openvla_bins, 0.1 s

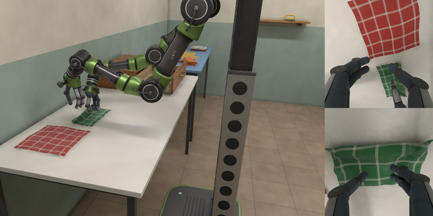R -398 10 1566, -2 93 36, 23 -35 91, 49, tips 0 -33 146, 12 33 147, -12 33 147. L -425 -22 1323, -3 93 37, -82 -24 53, 41, tips 0 30 146, 12 -29 147, -12 -29 147. Base. Camera 642, 3 -93 -37

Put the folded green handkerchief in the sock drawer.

127 132 129 130 128 129 100 128 128 128 128 128 128 128 128 128 128 128 128 128 128 128 83 128 128 128 128 128 128 128 128 128 128 128 128
